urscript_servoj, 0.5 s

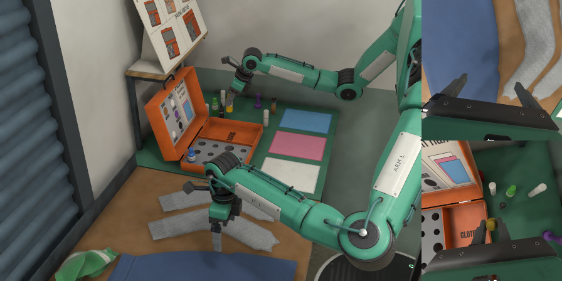R joints 28 14 -13 82 14 -82 10, 715 -279 114, 42 0 -91, 0 -100 0, 25. L joints 22 53 -31 99 56 -92 26, 522 419 115, 0 0 -100, 0 -100 0, 110. Torso joints 771. Base. Camera 251 1264 999, 28 -78 -55, -95 -32 -3
servoj([0.4866, 0.2371, -0.2214, 1.4346, 0.2421, -1.4331, 0.1765]) # right
rq_move(197) # right
servoj([0.3786, 0.9253, -0.5361, 1.7318, 0.9746, -1.5984, 0.4464]) # left
rq_move(0) # left
set_torso([0.771])
set_base([0.000, 0.000, 0.0000])

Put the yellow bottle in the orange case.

servoj([0.5525, 0.1003, -0.3146, 1.3729, 0.1286, -1.4525, 0.2822]) # right
rq_move(208) # right
set_base([0.000, 0.000, 0.0003])
